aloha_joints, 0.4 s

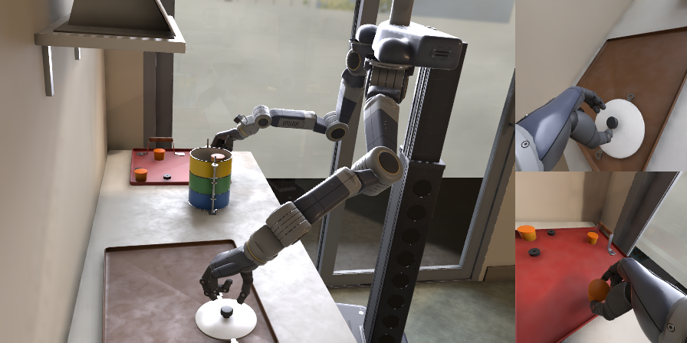R joints 53 24 -69 84 1 -51 62, 579 -218 52, 26 28 -92, 84 -54 7, 23, tips 15 20 124, 15 71 125, 7 43 65, -10 41 58, -21 40 53. L joints 78 61 -59 30 86 -65 -74, 426 655 68, 0 0 -100, -98 18 0, 42, tips 15 -18 124, 24 -75 126, 6 -75 125, -9 -40 66, -21 -39 60. Torso joints 674. Base. Camera 353 1508 706, 4 -93 -37, -99 -7 9
[1.357, 1.066, -1.023, 0.531, 1.495, -1.129, -1.286, 0.44, 0.015, -0.018, 0.124, 0.024, -0.075, 0.126, 0.006, -0.075, 0.125, -0.009, -0.040, 0.066, -0.021, -0.039, 0.060, 0.926, 0.420, -1.208, 1.465, 0.013, -0.896, 1.088, 0.24, 0.015, 0.020, 0.124, 0.015, 0.071, 0.125, 0.007, 0.043, 0.065, -0.010, 0.041, 0.058, -0.021, 0.040, 0.053, 0.674, 0.000, 0.000, 0.000]

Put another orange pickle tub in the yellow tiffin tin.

[1.358, 1.067, -1.023, 0.532, 1.495, -1.131, -1.285, 0.43, 0.015, -0.018, 0.124, 0.024, -0.074, 0.125, 0.006, -0.075, 0.125, -0.009, -0.040, 0.066, -0.021, -0.039, 0.060, 0.829, 0.506, -1.183, 1.678, 0.046, -1.169, 1.150, 0.08, 0.016, 0.033, 0.121, 0.016, 0.058, 0.122, 0.007, 0.045, 0.063, -0.010, 0.042, 0.056, -0.021, 0.041, 0.051, 0.673, 0.000, 0.000, 0.000]
